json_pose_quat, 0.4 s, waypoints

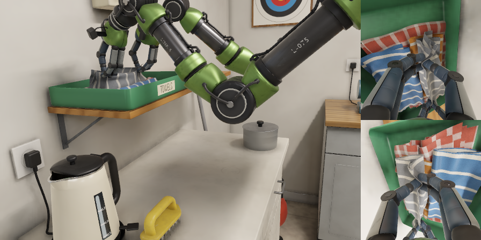R 741 63 398, 36 0 -93, -93 -6 -36, 0, tips 0 -9 143, 12 2 146, -12 2 145. L 743 234 401, 36 0 -93, 89 -30 35, 0, tips 0 13 143, 12 0 145, -12 1 145. Base. Camera 162 907 482, 44 -86 -26, -89 -45 -5
{"right": {"position": [0.741, 0.063, 0.398], "rotation": [0.126, -0.715, 0.674, -0.135], "gripper": 0.000, "thumb": [0.000, -0.009, 0.143], "index": [0.012, 0.002, 0.146], "middle": [-0.012, 0.002, 0.145]}, "left": {"position": [0.743, 0.234, 0.401], "rotation": [0.109, 0.792, 0.582, 0.150], "gripper": 0.000, "thumb": [0.000, 0.013, 0.143], "index": [0.012, 0.000, 0.145], "middle": [-0.012, 0.001, 0.145]}, "base": [0.000, 0.000, 0.000]}

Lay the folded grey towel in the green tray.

{"right": {"position": [0.721, 0.063, 0.384], "rotation": [0.126, -0.715, 0.674, -0.136], "thumb": [0.000, 0.015, 0.129], "index": [0.012, -0.018, 0.134], "middle": [-0.012, -0.017, 0.134]}, "left": {"position": [0.723, 0.235, 0.387], "rotation": [0.112, 0.791, 0.582, 0.152], "thumb": [0.000, -0.011, 0.130], "index": [0.012, 0.019, 0.134], "middle": [-0.012, 0.021, 0.133]}}
